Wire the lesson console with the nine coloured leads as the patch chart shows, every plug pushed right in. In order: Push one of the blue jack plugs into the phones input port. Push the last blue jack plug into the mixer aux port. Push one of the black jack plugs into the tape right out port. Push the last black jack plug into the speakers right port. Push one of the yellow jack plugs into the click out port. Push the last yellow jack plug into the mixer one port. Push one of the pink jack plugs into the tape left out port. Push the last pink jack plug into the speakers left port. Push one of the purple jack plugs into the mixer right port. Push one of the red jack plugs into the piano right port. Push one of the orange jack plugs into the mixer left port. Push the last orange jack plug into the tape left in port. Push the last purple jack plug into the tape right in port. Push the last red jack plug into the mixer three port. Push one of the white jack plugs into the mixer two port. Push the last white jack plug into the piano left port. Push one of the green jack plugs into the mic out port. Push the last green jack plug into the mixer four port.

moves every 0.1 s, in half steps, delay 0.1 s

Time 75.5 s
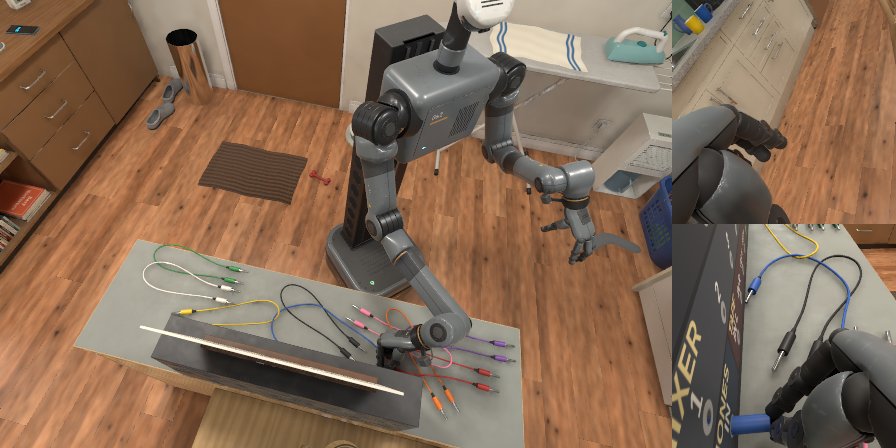C558 R543759296487584447421523556000t514541623i524555626m506544570r487541562e542726390 L673731379499600500450500587096t517513622i529394623m506393625r482393621e649731474

R499506497t503500499i499493497m500500502r500500502
R499504497t503493500i501504499m500500504r500500503
R499504497t503488500i501511499m500500505r500500504
Rt502488500i501512499r500500503
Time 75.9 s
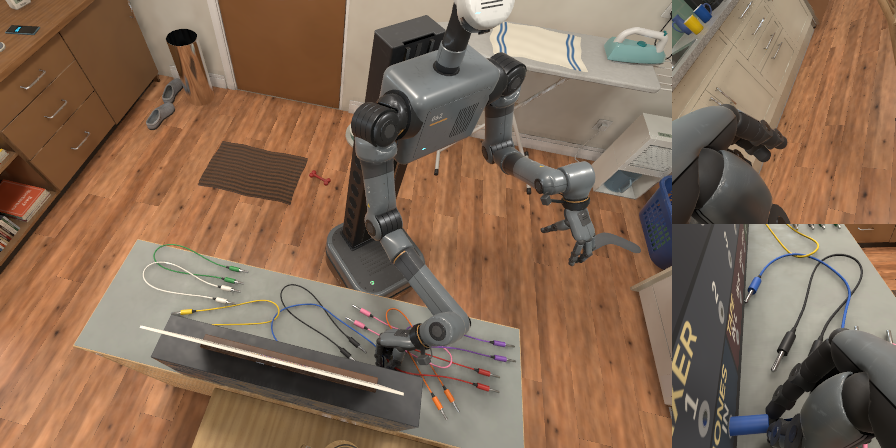C558 R543760296487583446420524556000t516535623i524558625m506544573r487540565e542726391 L673732378499600500450499587096t517513622i529394623m506393625r482393621e649731474

R500502500t501489500i501510499
R501498503t500496500i500504500
R502494508i500500501
R503488514
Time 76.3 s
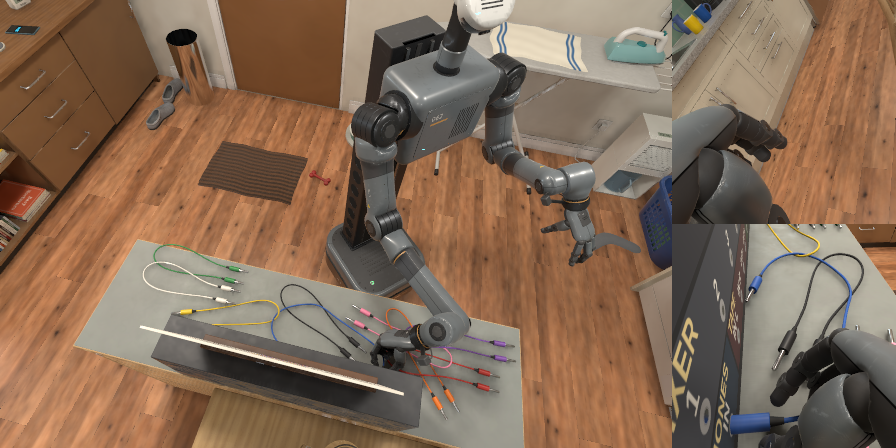C558 R543759297487583446420524556013t517526623i525567625m506544575r487541566e542727392 L673732378499600500450499587096t517513622i529394623m506393625r482393621e649731474

R505476525t500501500i500499500
R504466534
R492464538500494500500
R476470534500488500500
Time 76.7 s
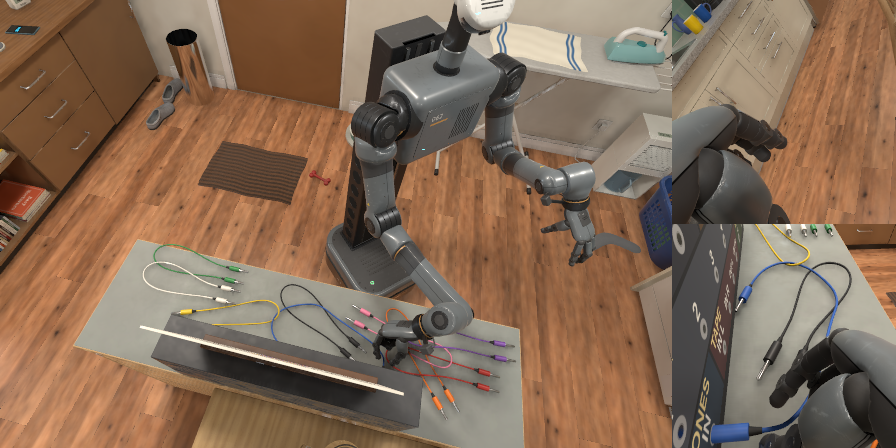C558 R543753303488583446419524554011t517527623i525566625m506544575r487541566e541729397 L673732378499600500450499587096t517513622i529394623m506393625r482393621e649731474

R450482525499478502500
R429494518501470503500e429520544
R418500516501466503500e416516549
R415500514498464503500
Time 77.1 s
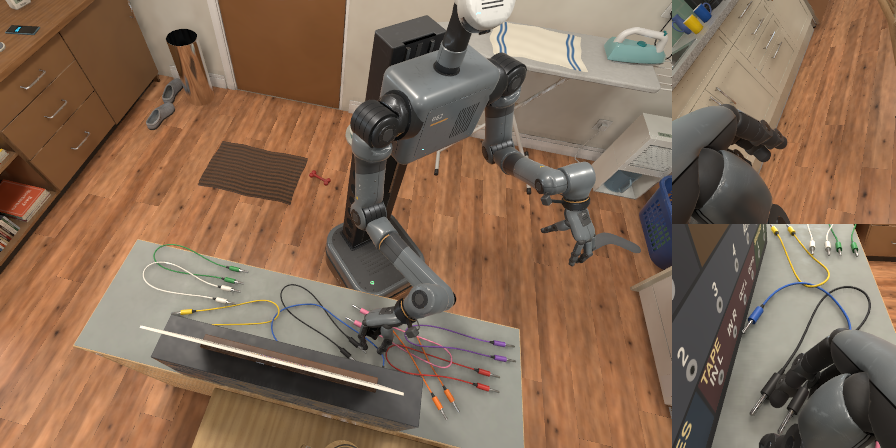C558 R530751308498583444410523536011t517527623i525566625m506544575r487541566e527733407 L673732378499600500450499587096t517513622i529394623m506393625r482393621e649731474

R413500513498464503500
R415500514500464504500
R415500514500464504500
R415500514499464502500e422484559
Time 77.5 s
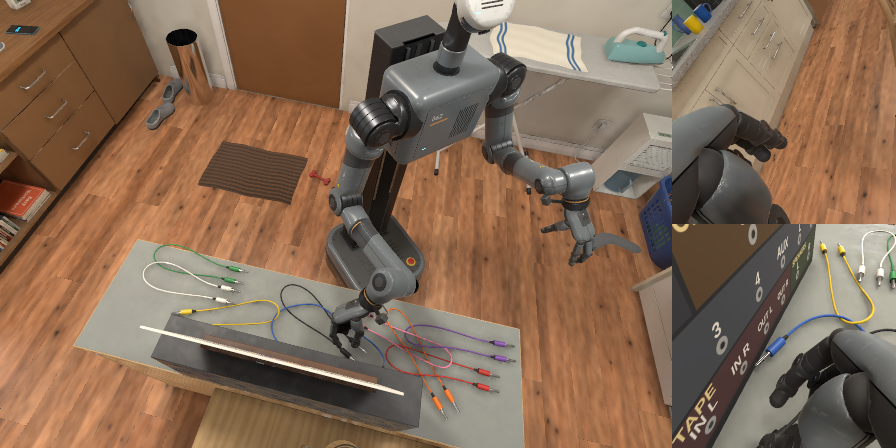C558 R512751310511583445403520510011t517527623i525566625m506544575r487541566e511733419 L673732378499600500450499587096t517513622i529394623m506393625r482393621e649731474

R413500513499464502500e422478559
R412500515500464504500e428474556
R414502516500464504500e434470555
R416500512499464502500e436464552
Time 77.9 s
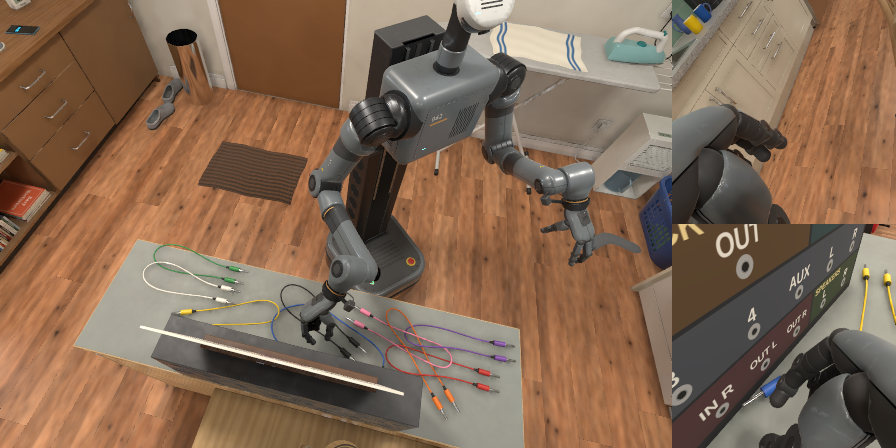C558 R494752313524583449403518483011t517527623i525566625m506544575r487541566e495728431 L673732378499600500450499587096t517513622i529394623m506393625r482393621e649731474

R416500512499464502500e439458546
R419502512500464504500e444456540
R434508507500470504500e455462526
R454514497499476502500
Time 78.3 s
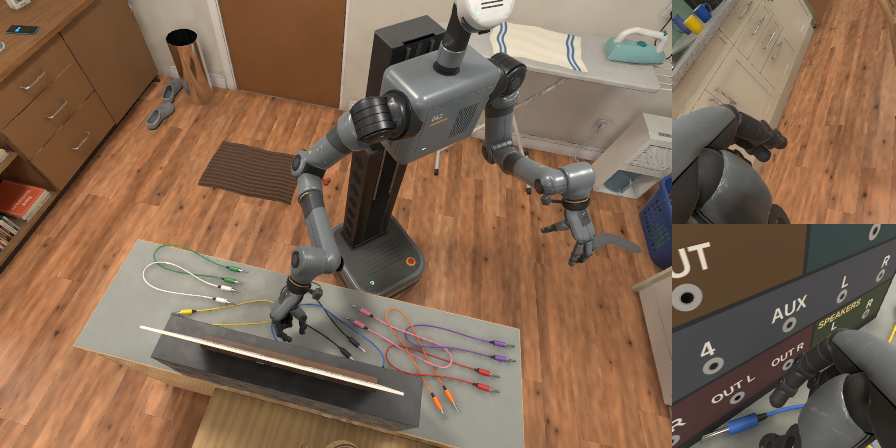C558 R478753316534583456410515459011t517527623i525566625m506544575r487541566e483719439 L673732378499600500450499587096t517513622i529394623m506393625r482393621e649731474

R483524486500486500500
R506530480500494500500
R515526481
R510516488
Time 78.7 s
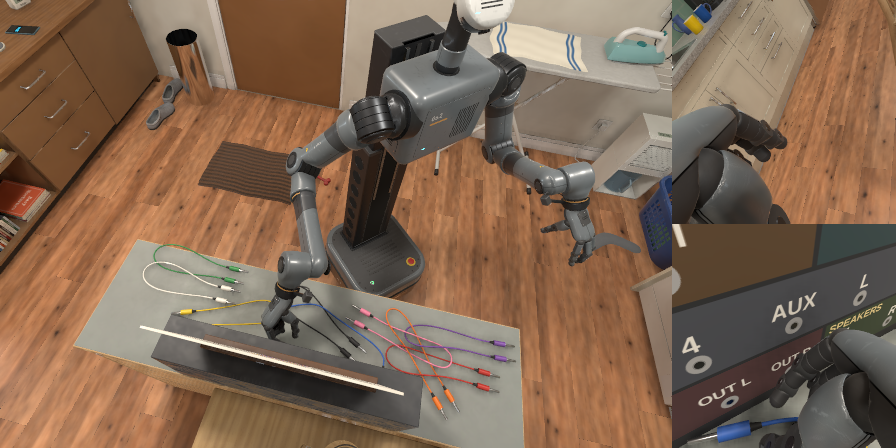C558 R477758312537583458413515453011t517527623i525566625m506544575r487541566e482719436 L673732378499600500450499587096t517513622i529394623m506393625r482393621e649731474

R506508494
hold
hold
hold
R507502497499508502500t499496500i500505500
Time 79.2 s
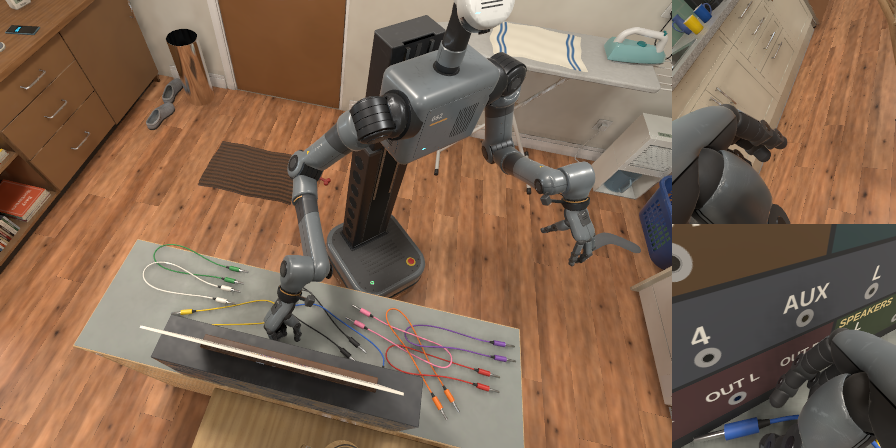C558 R478759311537583458413515453011t517527623i525566625m506544575r487541566e483719435 L673732378499600500450499587096t517513622i529394623m506393625r482393621e649731474

R512504493499518502500
R518506488500528500500t500496500
R519510486500530500500i500501500
R515518488499522502500
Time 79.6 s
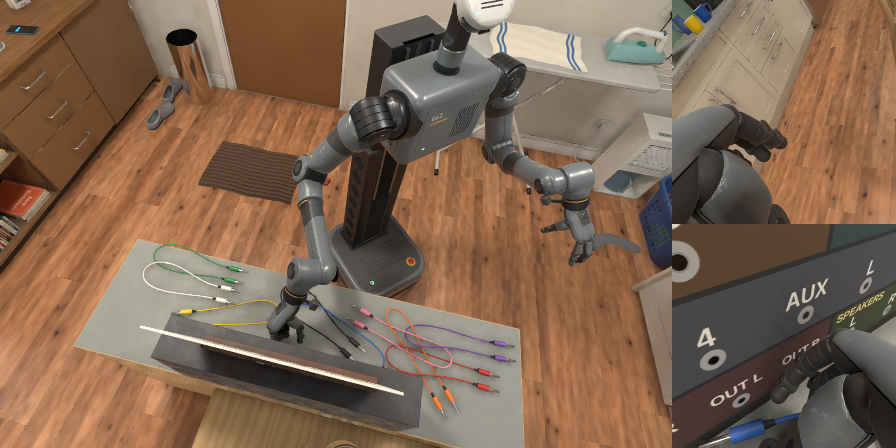C558 R480760309530583453407515466018t517523623i526570625m506544575r487541566e490725432 L673732378499600500450499587096t517513622i529394623m506393625r482393621e649731474

R505526492
R499526497500504500500e503504495
R500524500
R502518504
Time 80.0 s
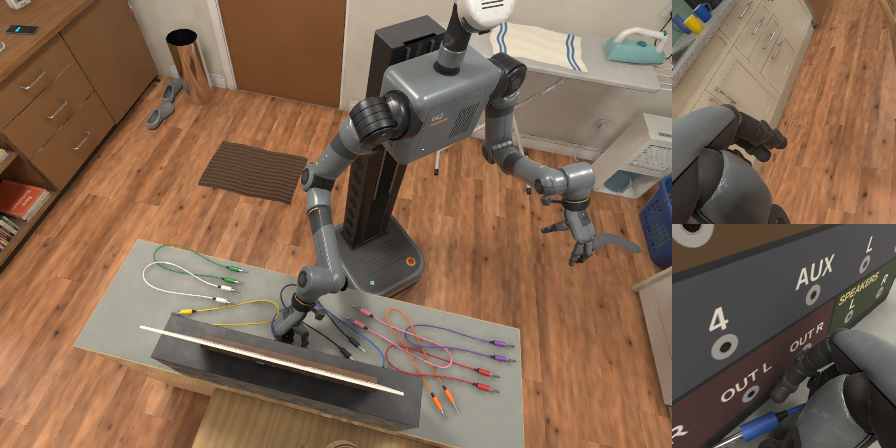C558 R481765308526583451405514473018t517522623i526570625m506544575r487541566e492726430 L673732378499600500450499587096t517513622i529394623m506393625r482393621e649731474

R505514508
R508508517
R513502525t500502500i500497500
R513496525t500504500i500495500
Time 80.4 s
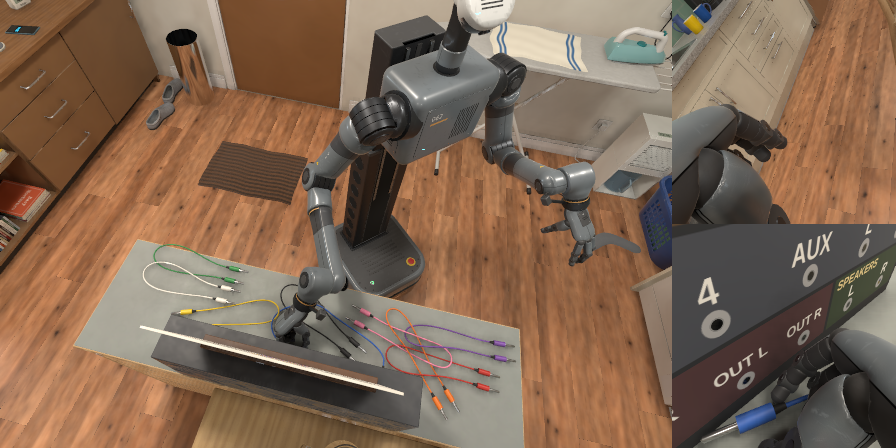C558 R483767310526583451405514473018t517522623i526570625m506544575r487541566e494727433 L673732378499600500450499587096t517513622i529394623m506393625r482393621e649731474

R511488519t500504500
R502476508500498500500t500504500i500496499m500500499
R492468502t500510498i499490497m500500497r500500498
R480470501500496500500t500499500i500499500m500501500r500500501
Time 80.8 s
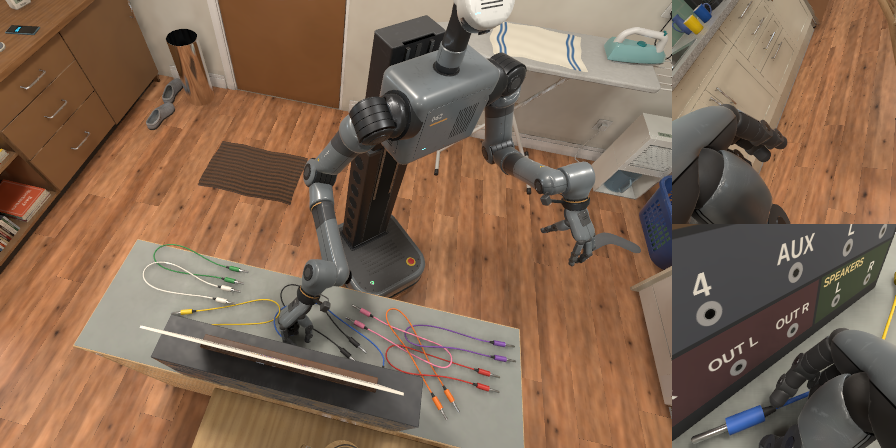C558 R484764313527583451405514473010t517527623i525564624m506544574r487541566e493726436 L673732378499600500450499587096t517513622i529394623m506393625r482393621e649731474

R473480504500494500500t500505499i499495499m500500499r500500499
R482490503t500496501i501505502m500500502r500500501e481488504
R493496500
hold
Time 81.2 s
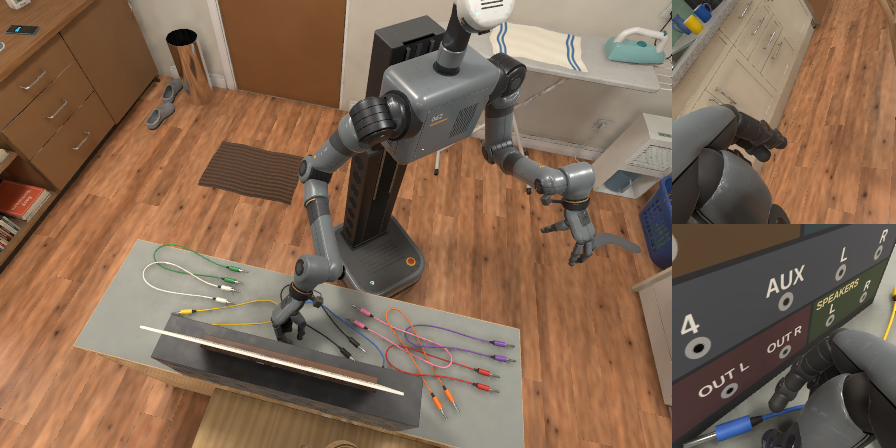C558 R480760314528583451406514470007t517530623i525562624m506544574r487540566e489724436 L673732378499600500450499587096t517513622i529394623m506393625r482393621e649731474

hold
R503506495500504500500t500498500i500502500
R506512487500508500500
R511518479500512500500
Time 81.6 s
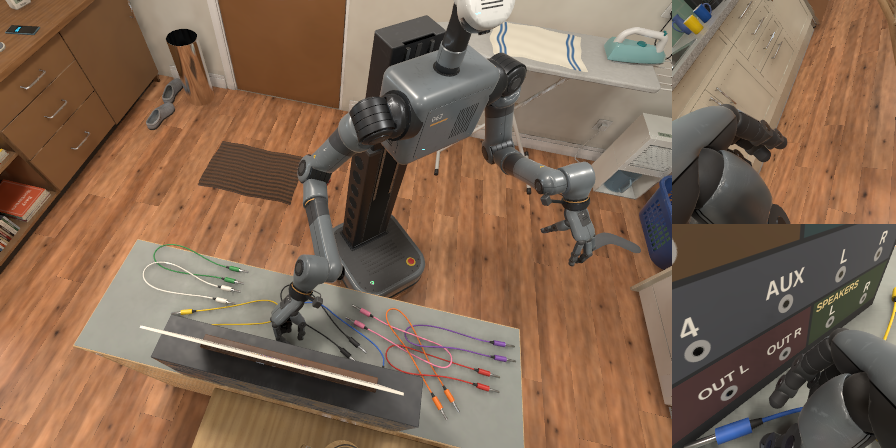C558 R480761313527583451405514472012t517527623i525566625m506544575r487540566e491725435 L673732378499600500450499587096t517513622i529394623m506393625r482393621e649731474

R515522474500514500500
R511524479500510500500
R507522485
R504520491
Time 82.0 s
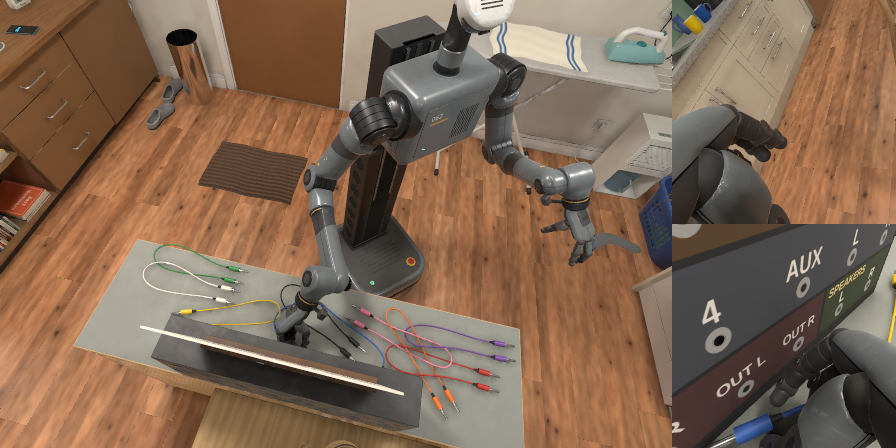C558 R483766308523583449403515479013t517526623i525567625m506544575r487541566e495728429 L673732378499600500450499587096t517513622i529394623m506393625r482393621e649731474

R504516493
R503512495
R502514497
Ri500501500
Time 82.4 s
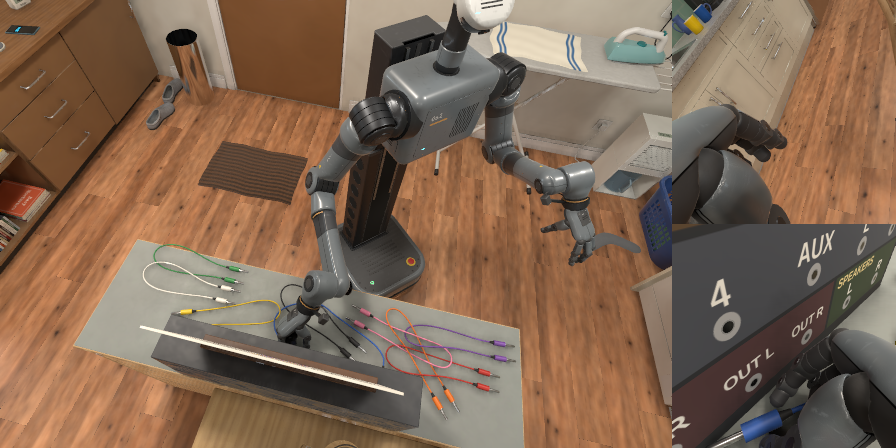C558 R483768307523583448403514480013t517526623i525566625m506544575r487541566e496728428 L673732379499600500450500587096t517513622i529394623m506393625r482393621e649731474

Rt500505500i500496500
R504512498
hold
Rt500503500i500496500
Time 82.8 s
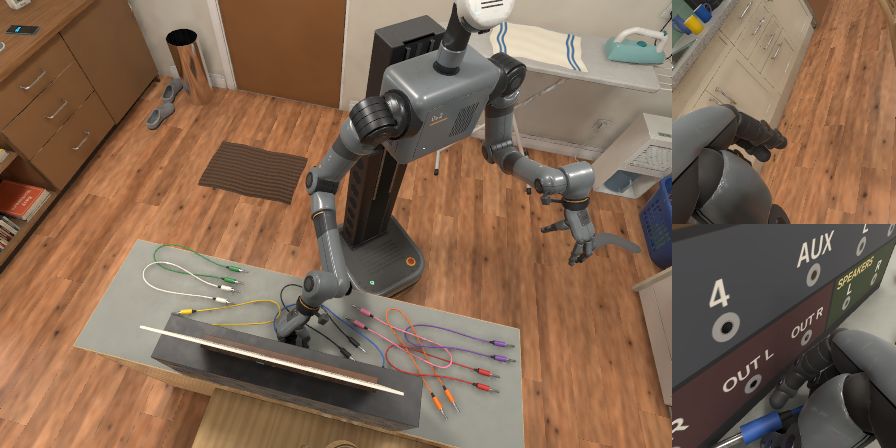C558 R482768307522583448403513480008t517529623i525564625m506544575r487541566e496728428 L673732378499600500450500587096t517513622i529394623m506393625r482393621e649731474

Rt500503500i500496500
Rt500503500i500495500
Rt500504500i500499500
Rt500502500i500496499m500500499
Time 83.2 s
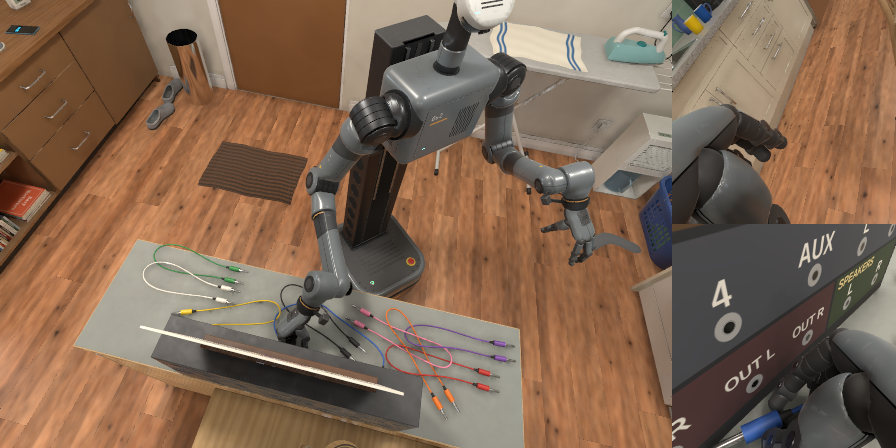C558 R483767307522582448403513480005t517531624i525562625m506544575r487541566e496728428 L673732379499600500450500587096t517513622i529394623m506393625r482393621e649731474

Rt500506498i499493497m500500498r500500498
Rt500509497i499488496m500500497r500500497
Rm500500497
Rt500504499i500494498m500500497r500500497
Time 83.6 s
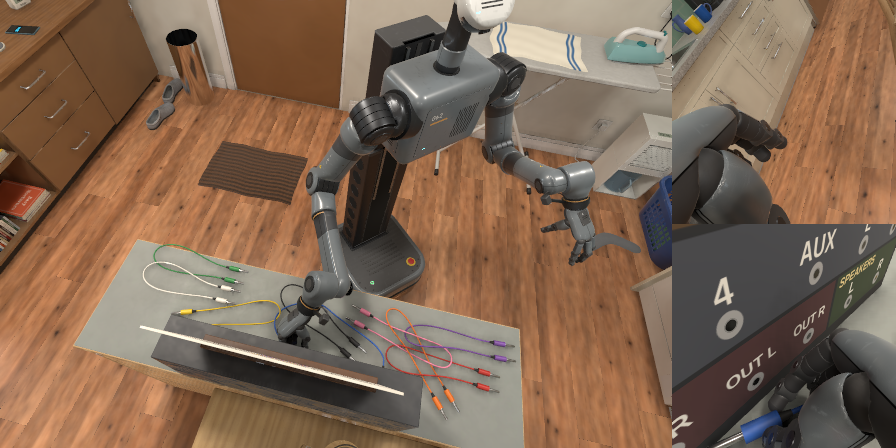C558 R483768307523582448403514479002t517533623i525560625m506544572r487541564e496728428 L673732379499600500450500587096t517513622i529394623m506393625r482393621e649731474

Rm500500497r500500497
hold
Rm500500497r500501498
Rm500500499r500501499
R500508500
R500506500m500500501r500500501
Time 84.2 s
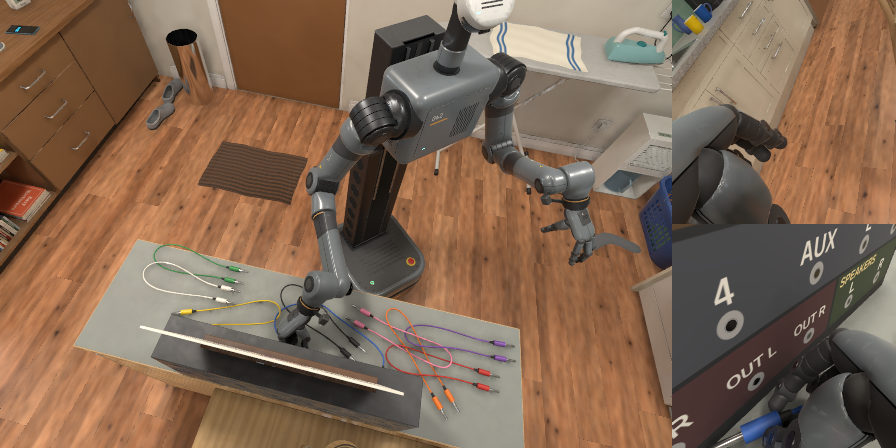C558 R483768307523582449403514479003t517533623i525560624m506544568r487541560e496728428 L673732379499600500450499587096t517513622i529394623m506393625r482393621e649731474

hold
Rm500500501
Rr500500501
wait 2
R500504500
hold
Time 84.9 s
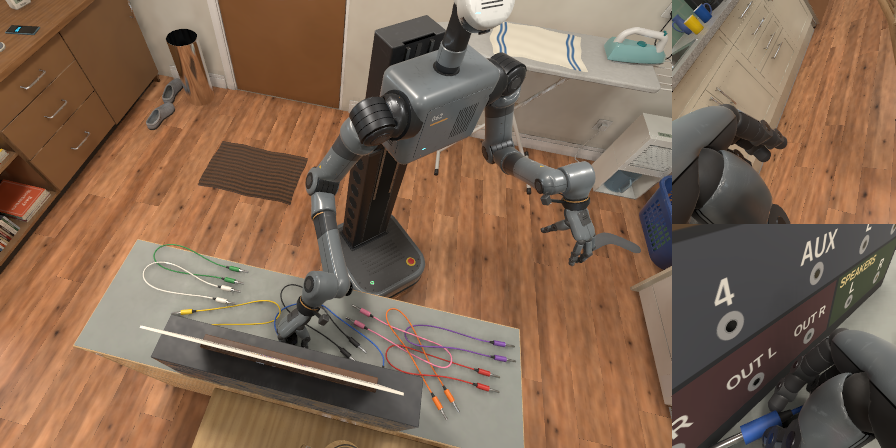C558 R483768307523583449403514479003t517533623i525560624m506544569r487541562e496728428 L673732378499600500450499587096t517513622i529394623m506393625r482393621e649731474

R500502500
hold
hold
R501500503
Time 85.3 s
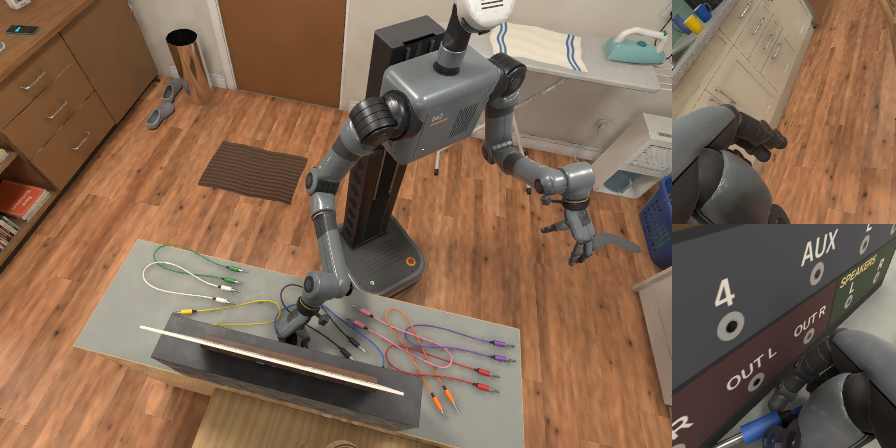C558 R483768306523583449403514479003t517533623i525560624m506544569r487541562e496728428 L673732378499600500450499587096t517513622i529394623m506393625r482393621e649731474

R497500508
R494496517
R490492527i500495499e491494525
R488488533t501505499m500500499r500500499e489492531
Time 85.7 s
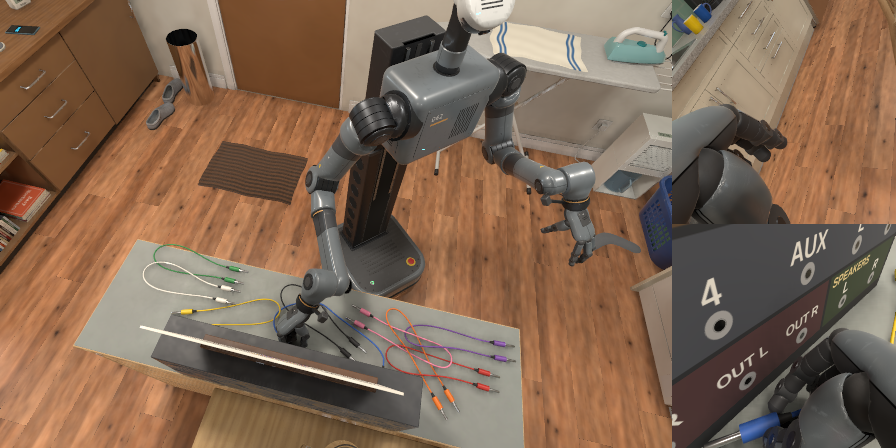C558 R482767310523583449403515479003t516533623i525559624m506544569r487541562e495728431 L673732378499600500450499587096t517513622i529394623m506393625r482393621e649731474

R488488537m500500498r500500498e491490537
R490484538t501506499e494490539
R492478538i500495499e495490537
R493470533500502500500e494490532
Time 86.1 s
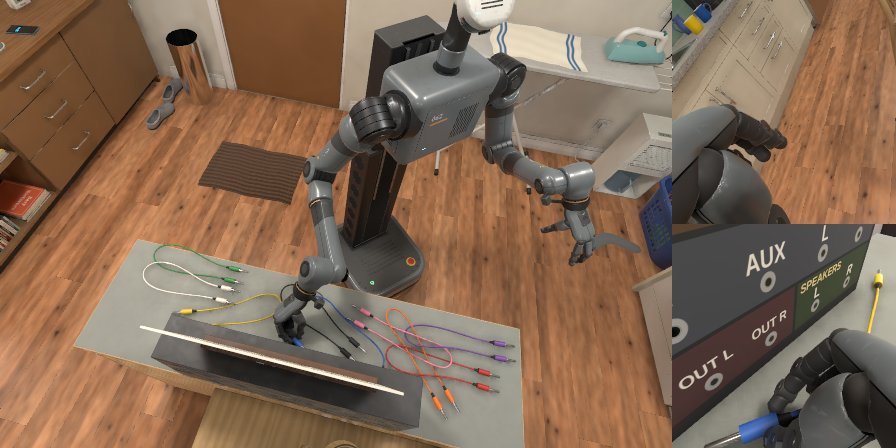C558 R480764318523583449403514479002t516534623i525560625m506544568r487541560e493726439 L673732378499600500450499587096t517513622i529394623m506393625r482393621e649731474

R495462530500504500500i499493498
R494458527500508500500
R494458525500512500500
R493462526500520500500t501506498
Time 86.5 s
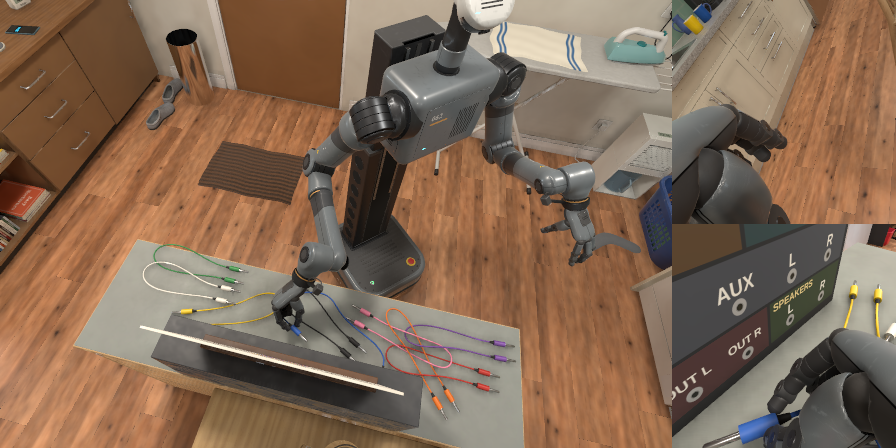C558 R478755324520583448402514485001t516534623i525559625m506544568r487541560e494725444 L673732378499600500450499587096t517513622i529394623m506393625r482393621e649731474

R491468525500530500500
R490470522500536500500e518514488
R491472521502538501500t502506499
R493474519502534501500
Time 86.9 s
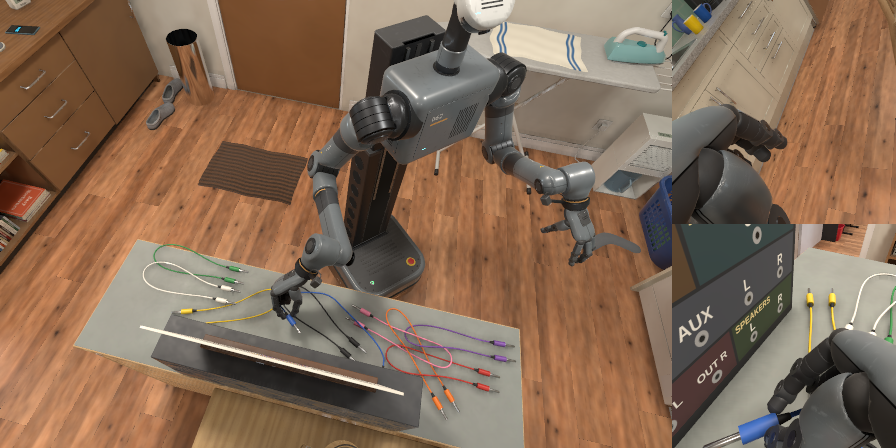C558 R476748329507583445401515509000t517537622i524555624m506544568r487541560e498727442 L673732378499600500450499587096t517513622i529394623m506393625r482393621e649731474

R494478517500530500500t501503499i500496499m500500501r500500501
R495486511499520502500t500503499i500497499
Rt499499502i500501502m500500507r500499507
R499500502500502500500t499499502i500501502r500499506
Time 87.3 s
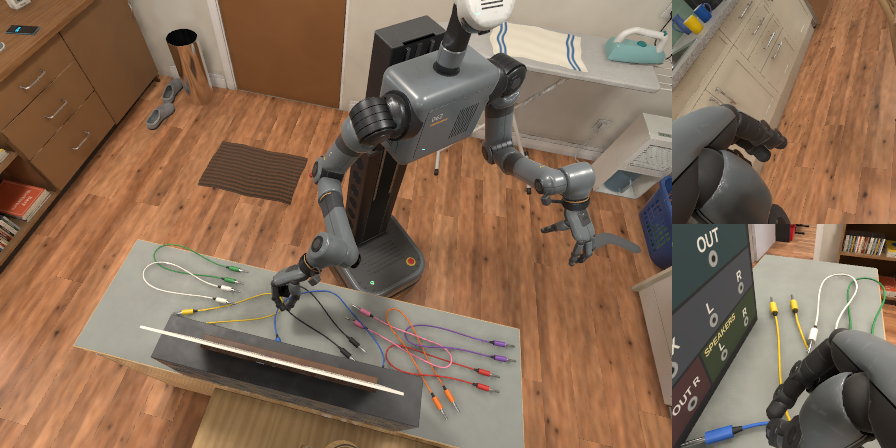C558 R474745331499583444404514523000t517539622i524553624m506544570r487541562e501729440 L673732378499600500450499587096t517513622i529394623m506393625r482393621e649731474

Rt500501501i500499501
R500500500t500501500i500499500
R498504496500496500500t500492500i501508500
R495508492500492500500t500488500i501513500
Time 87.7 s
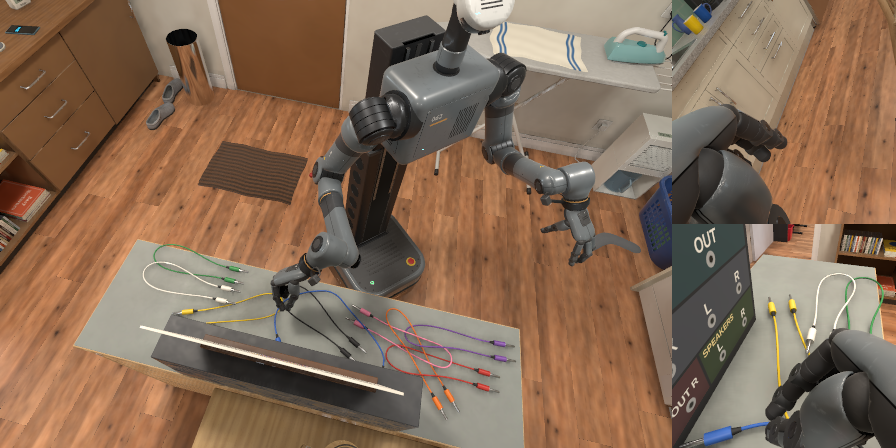C558 R474745331499583444404515523000t517538624i524554625m506544575r487540567e501729440 L673732378499600500450499587096t517513622i529394623m506393625r482393621e649731474

R488518485500486500500i501511500
R481528478500476500500
R476536470500470500500
R476540468501468498500
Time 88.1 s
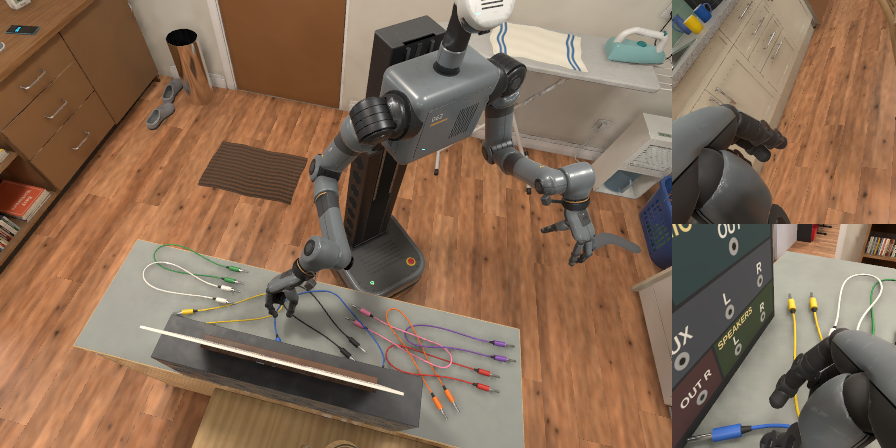C558 R471751327508583444401514508010t517528623i525565625m506544575r487540567e497727441 L673732378499600500450499587096t517513622i529394623m506393625r482393621e649731474

R476542470501470498500
R478540474500476500500e472486499
R486532481500484500500
R493522488
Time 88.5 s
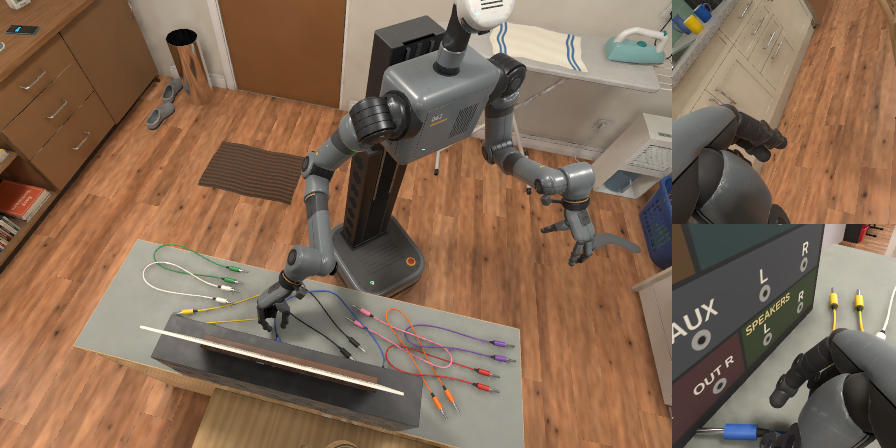C558 R467758321517583447401515491011t517527623i525565625m506544575r487540567e492725440 L673732378499600500450499587096t517513622i529394623m506393625r482393621e649731474

R498510496
hold
R500500500
hold
Rt500501500
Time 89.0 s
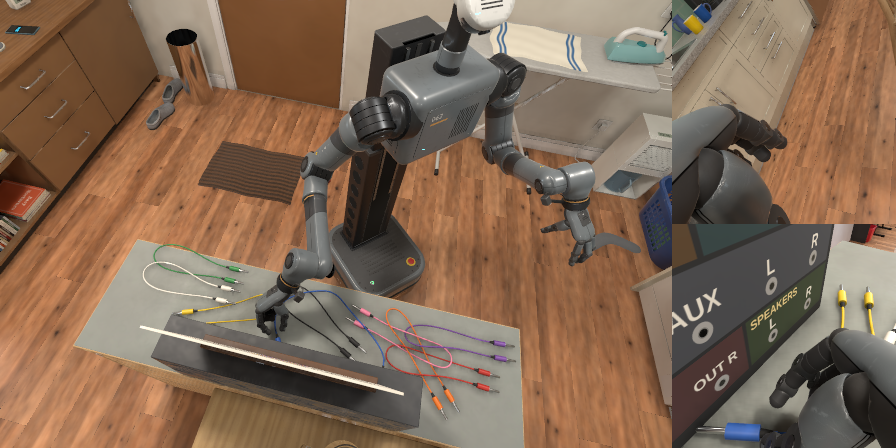C558 R467761320518583447402515490011t517527623i525565625m506544575r487540567e491725440 L673732378499600500450499587096t517513622i529394623m506393625r482393621e649731474

R501504498t500502500i500499500
R503508492500498500500t500506499i499495499m500500499r500500499
R504516486t500502500i500497500m500500501r500500501
R507524481499498502500t500502500i500498500m500499500r500499500
R506524483499498502500t500498501i500502501m500500501r500500501
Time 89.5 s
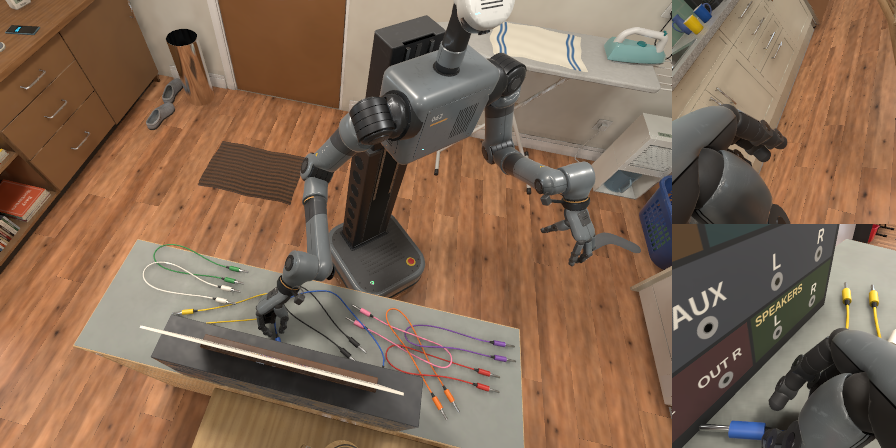C558 R467763318518583447402515489005t517531623i525562624m506544575r487540567e492726437 L673732378499600500450499587096t517513622i529394623m506393625r482393621e649731474

R504522486t500499500i500501500
R504518491498498499500
R504516493i500499500
R503512495500500500500
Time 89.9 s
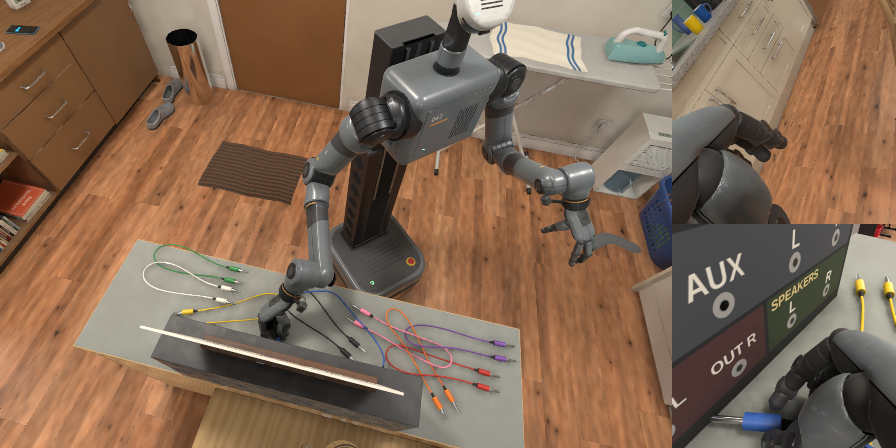C558 R469768316519583447402515487007t517530623i525563625m506544575r487540567e493727435 L673732378499600500450499587096t517513622i529394623m506393625r482393621e649731474

R502510497i500501500
R502512497t500504499i500498499m500500499r500500499
Rt501508498i500494498m500500497r500500497
Rt501510497i499491497
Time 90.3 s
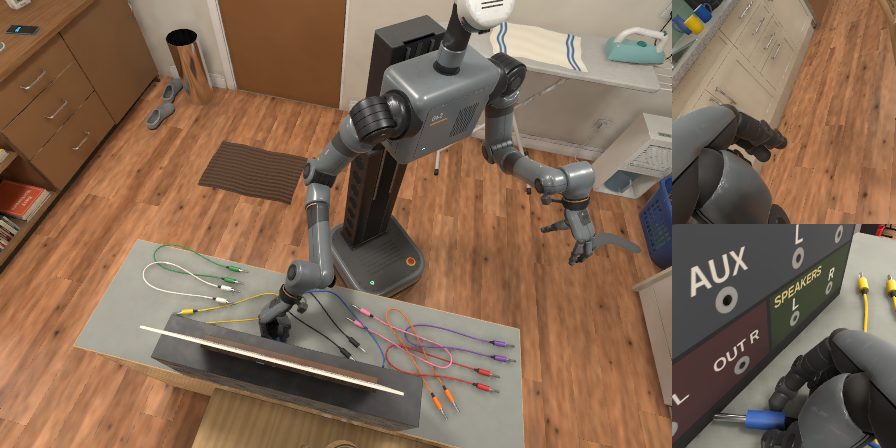C558 R469768315519582446402514488005t517531623i525561624m506544575r487540567e494727435 L673732379499600500450500587096t517513622i529394623m506393625r482393621e649731474

Rt500509498m500500497r500500497
Rm500500497r500500497
Rm500500497r500500497
Rm500500497r500500497
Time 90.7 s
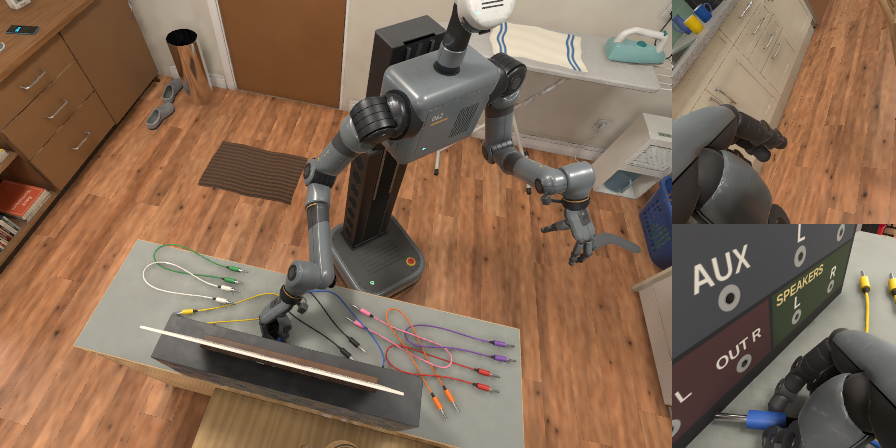C558 R469768315519582447402514487002t518533623i525559623m506544571r487540563e494727435 L673732379499600500450499587096t517513622i529394623m506393625r482393621e649731474

Rm500500497r500500497
Rt500508498m500500497
R498508499t501514496i499488496m500500497r500501497
R498504499t501516495i499486495m500500497
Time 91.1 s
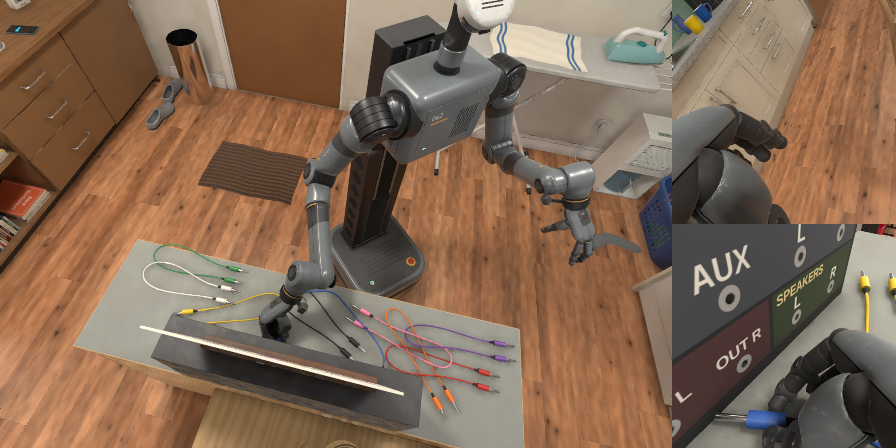C558 R469768315519582447402514487002t518533623i525559623m506544567r487540559e494727435 L673732379499600500450499587096t517513622i529394623m506393625r482393621e649731474

R498502499t501517495
Rt502517494i499486494m500501498r500501499
R497502501t502518494
Ri499485494r500501499
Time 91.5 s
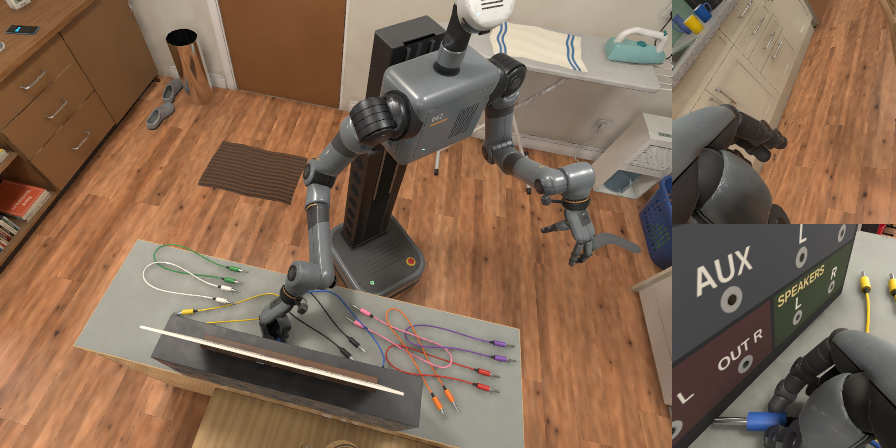C558 R469768315519583447402515488001t516534623i524558623m506545564r487542557e494727435 L673732378499600500450499587096t517513622i529394623m506393625r482393621e649731474

R498500503t503517494
R496498507
R493486515
R491470521t504510498i499491497e487488520
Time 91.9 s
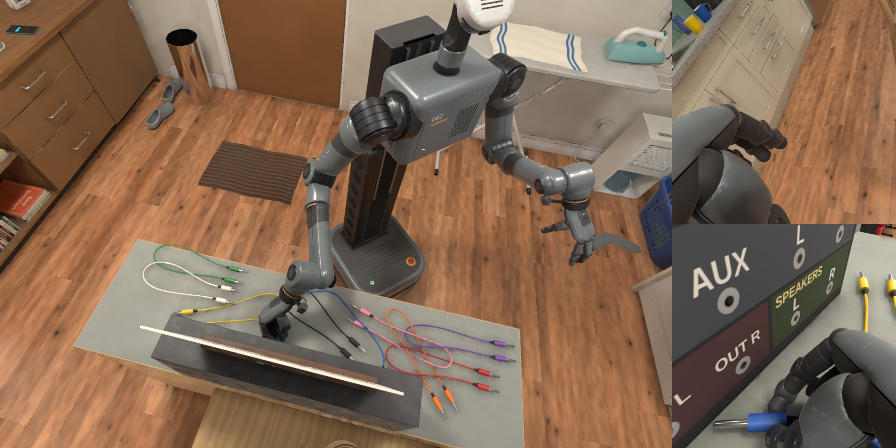C558 R468767316519583447402514488000t515535622i525558624m506545563r486543556e493726436 L673732378499600500450499587096t517513622i529394623m506393625r482393621e649731474

R493460526t504506499i500495498e484486525
R490454530500502500500
R493454529500508500500
R496458528500514500500
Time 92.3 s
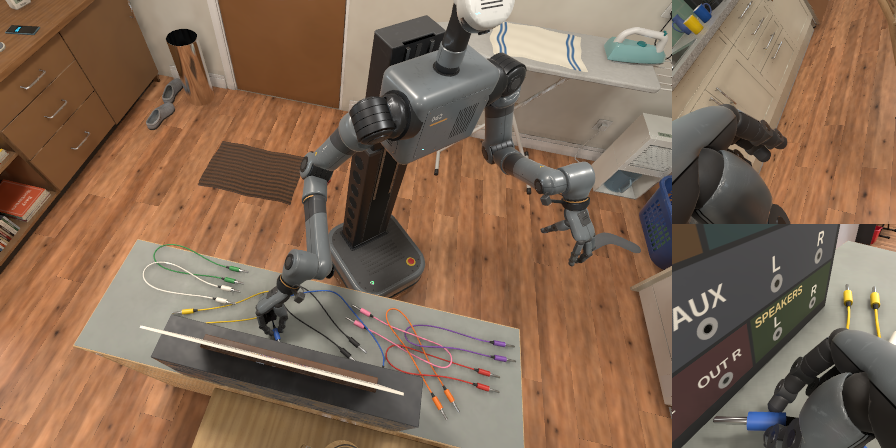C558 R466759321518583447402514489002t517534623i525559624m506545563r486543556e491724441 L673732378499600500450499587096t517513622i529394623m506393625r482393621e649731474

R502464523500518500500
R505472518500520500500i500493498
R505482510500516500500t502508498
Rt502507498
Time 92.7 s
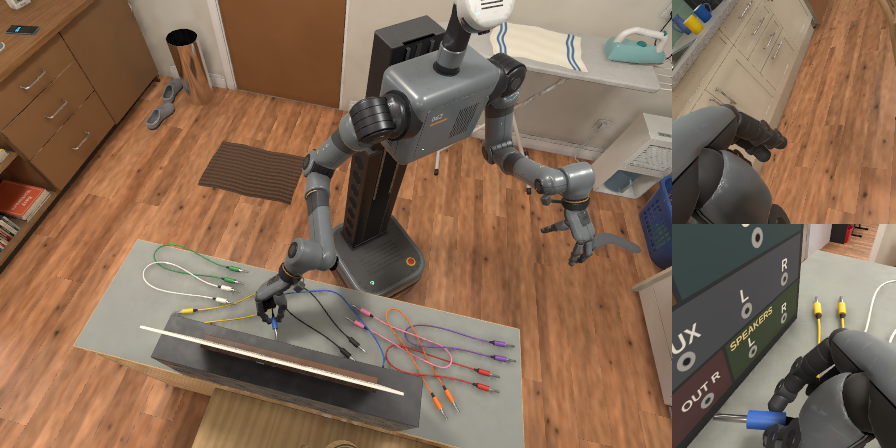C558 R467752326511583445401515502002t517534623i525559624m506545563r486543556e494726442 L673732378499600500450499587096t517513622i529394623m506393625r482393621e649731474

R500500500
hold
hold
R503494502500506500500e498500499
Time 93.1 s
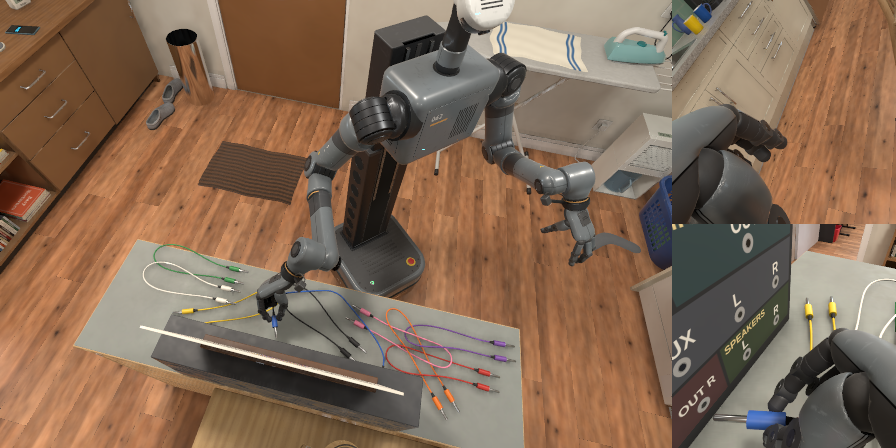C558 R467751326510583445401515503002t517534623i525559624m506545563r486543556e494726442 L673732378499600500450499587096t517513622i529394623m506393625r482393621e649731474

R506488506500514500500
R509480513500522500500
R512474518500530500500
R515470517499534502500
